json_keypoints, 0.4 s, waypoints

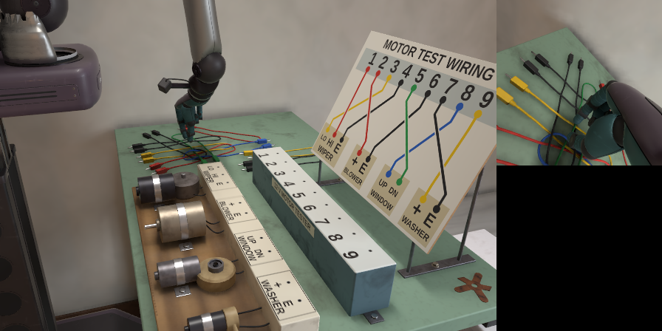R 360 164 53, 0 0 -100, -21 98 0, 5, tips 15 32 125, 16 61 126, 6 44 75, -10 40 67, -21 39 60. Base. Camera 148 -930 489, 30 85 -43, 94 -33 0
{"arm": {"points": [360.2, 163.7, 173.5, 362.7, 151.5, 53.5, 357.4, 176.1, 53.5], "thumb": [14.7, 32.2, 124.6], "index": [15.7, 60.9, 125.7], "middle": [6.2, 43.7, 74.6], "ring": [-9.9, 40.1, 66.7], "little": [-21.0, 39.3, 59.9]}, "base": [0.0, 0.0, 0.000]}

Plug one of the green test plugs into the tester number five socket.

{"arm": {"points": [356.0, 191.0, 135.4, 363.3, 155.9, 20.2, 358.2, 179.8, 15.3], "thumb": [14.7, 32.3, 124.6], "index": [15.5, 61.1, 125.9], "middle": [6.1, 43.6, 74.0], "ring": [-10.0, 40.1, 66.7], "little": [-20.7, 39.3, 60.0]}, "base": [-0.1, -0.1, 0.000]}
